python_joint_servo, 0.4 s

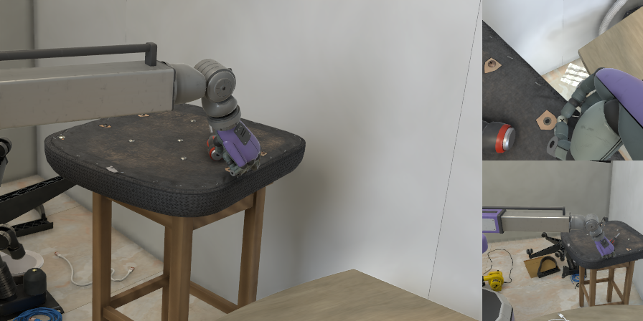R joints -51 89 302 7 -64 55, 559 716 217, -44 41 -80, 90 13 -43, 0, tips 18 36 104, 19 58 103, 7 34 77, -8 30 69, -17 30 62. Torso joints 431. Camera 964 -712 783, -24 90 -35, 96 28 7
arm.servo_j([-0.884, 1.558, 0.302, 0.123, -1.109, 0.968])
arm.gripper.move(0.000)
arm.move_thumb(0.018, 0.036, 0.104)
arm.move_index(0.019, 0.058, 0.103)
arm.move_middle(0.007, 0.034, 0.077)
arm.move_ring(-0.008, 0.030, 0.069)
arm.move_little(-0.017, 0.030, 0.062)
torso.move(0.431)

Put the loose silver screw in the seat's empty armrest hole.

arm.servo_j([-0.881, 1.557, 0.302, 0.132, -1.109, 0.999])
arm.move_thumb(0.018, 0.038, 0.102)
arm.move_index(0.020, 0.056, 0.102)
arm.move_middle(0.006, 0.034, 0.077)
arm.move_ring(-0.008, 0.030, 0.068)
arm.move_little(-0.017, 0.031, 0.063)
